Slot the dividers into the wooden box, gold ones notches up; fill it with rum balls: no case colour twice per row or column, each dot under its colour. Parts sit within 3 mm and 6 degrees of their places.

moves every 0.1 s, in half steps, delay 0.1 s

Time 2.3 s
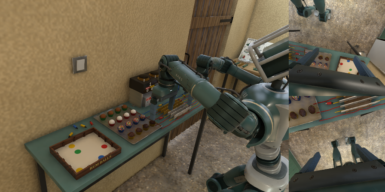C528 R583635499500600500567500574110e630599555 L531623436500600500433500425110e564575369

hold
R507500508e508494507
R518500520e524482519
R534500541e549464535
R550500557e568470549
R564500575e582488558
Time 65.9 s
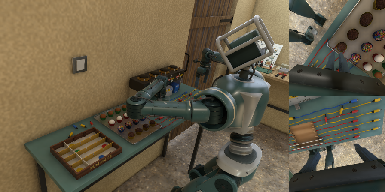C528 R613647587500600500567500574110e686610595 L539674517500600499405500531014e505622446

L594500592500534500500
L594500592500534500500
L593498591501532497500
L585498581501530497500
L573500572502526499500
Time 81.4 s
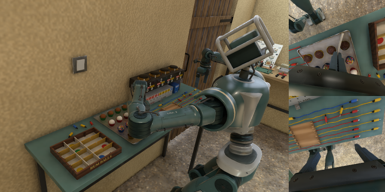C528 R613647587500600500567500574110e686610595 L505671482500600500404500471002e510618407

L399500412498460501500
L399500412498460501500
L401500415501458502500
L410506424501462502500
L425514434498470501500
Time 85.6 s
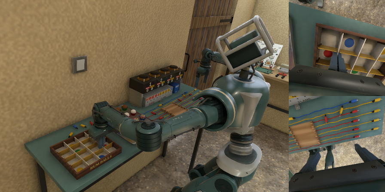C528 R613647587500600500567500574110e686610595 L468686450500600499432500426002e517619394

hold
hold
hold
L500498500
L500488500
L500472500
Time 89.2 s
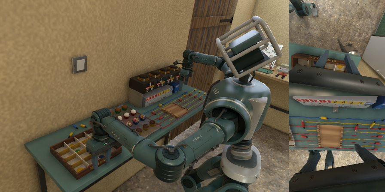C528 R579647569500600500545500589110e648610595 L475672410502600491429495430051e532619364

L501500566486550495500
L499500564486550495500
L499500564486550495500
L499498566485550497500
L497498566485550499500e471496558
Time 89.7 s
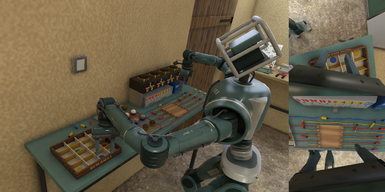C528 R579647569500600500545500589110e648610595 L475672427499597477405493471051e521621378

L497500566485550499500e475494557
L497500566487548499500e477496559
L497500566487548499500e481494556
L495500567486550501500
L496498569486550503500
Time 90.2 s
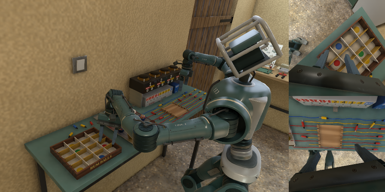C528 R579647569500600500545500589110e648610595 L474672445487594468402493518051e515620394

L496498569489550505500
L496498569489550505500
L496500569487550507500
L494500571488550509500
L494498571490550509500
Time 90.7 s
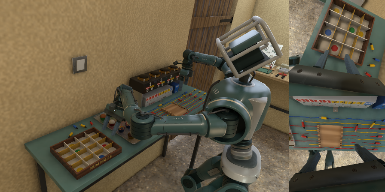C528 R579647569500600500545500589110e648610595 L473672464467588467421493561051e512619409

L494498571492550510500
L494498571492550510500
L495498573491550513500
L495498573491548513500
L497498573493548512500
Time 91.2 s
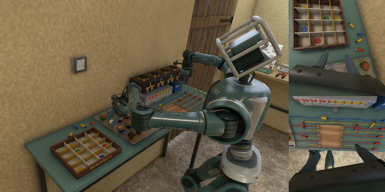C528 R579647569500600500545500589110e648610595 L472671484446582480458495591051e511618420

L496500571493548512500e503492528
L497504566492546510500e503490528
L497510558494540510500
L498522542498528507500
L499528523499516502500
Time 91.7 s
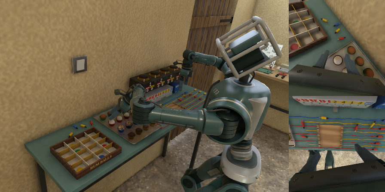C528 R579647569500600500545500589110e648610595 L471672501434575499498499600051e512617428

L500520508
hold
hold
L500500500
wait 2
L502516501
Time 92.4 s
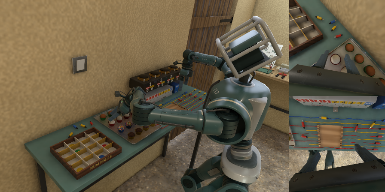C528 R579647569500600500545500589110e648610595 L471676503434575502502500600051e512619429

L503530503500500502500
L503538503
L500534502
L500522500
L500508500
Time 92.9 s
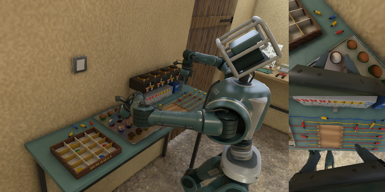C528 R579647569500600500545500589110e648610595 L471683504433574502502500600051e513622430

hold
hold
L500500500500500500497
hold
hold
L500500500500500500497
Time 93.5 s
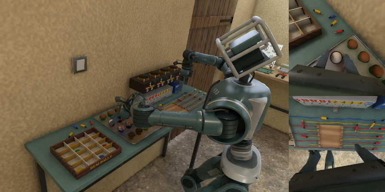C528 R579647569500600500545500589110e648610595 L471684504433574502502500600048e513623430

hold
L500500500500500500497
hold
L500500500500500500497
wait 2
L500490500
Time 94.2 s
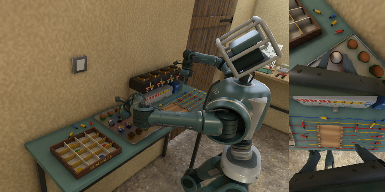C528 R579647569500600500545500589110e648610595 L471684504433574502502500600040e513623430

L500472500
L491450490
L476436469
L453442441
L429466416
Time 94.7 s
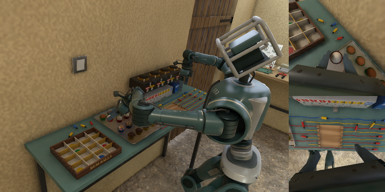C528 R579647569500600500545500589110e648610595 L468673499433574502502500600040e512618426

L417486401e498484414
L413496393
L413498393
L413502395
L412500398
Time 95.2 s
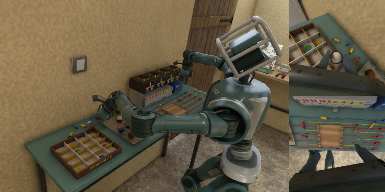C528 R579647569500600500545500589110e648610595 L445670472433574502502500600040e512615405

L413500395
L419500400
L425502409e504498481
L442510432
L465520459500500500500
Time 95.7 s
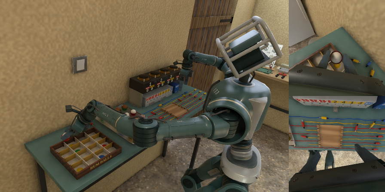C528 R579647569500600500545500589110e648610595 L424670446433574501502500600040e514616395

L485522481
L495512495
hold
hold
hold
